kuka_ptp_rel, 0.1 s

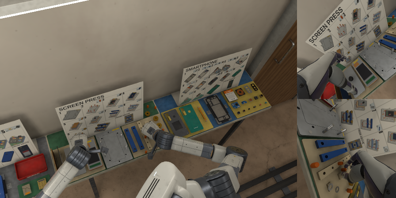R joints 21 45 -52 116 8 -63 25, 495 -195 32, 22 -30 -93, 86 51 4, 5, tips 15 32 124, 15 61 126, 7 44 75, -10 40 66, -22 39 59. L joints 35 41 -43 128 31 -90 47, 479 150 172, 0 0 -100, -99 17 0, 96, tips 15 12 123, 21 -106 124, 4 -106 125, -13 -107 122, -28 -104 102. Torso joints 812. Base. Camera -12 158 1404, 44 -27 -86, -40 -91 8

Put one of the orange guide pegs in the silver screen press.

R: GRIP(0.0)
R: SET_thumb({thumb_x 0.0, thumb_y 1.0, thumb_z 0.0})
R: SET_index({index_x 0.6, index_y -1.7, index_z 0.0})
